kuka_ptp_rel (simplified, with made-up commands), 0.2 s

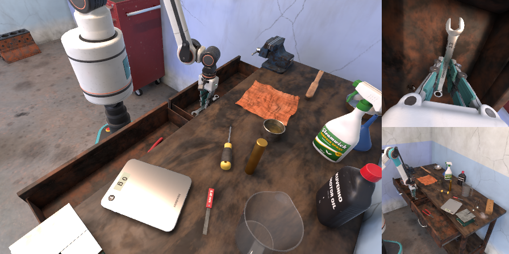R joints 29 61 160 0 89 -71, 557 -289 58, 1 -1 -100, -67 74 -1, 17. Torso joints 192. Camera 356 -1093 725, 11 69 -72, 99 -12 3

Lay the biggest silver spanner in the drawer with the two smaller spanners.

PTP_REL {A1 -0.42, A2 -0.14, A3 0.29, A4 0.07, A5 0.47, A6 0.82}
GRIP(0.0)
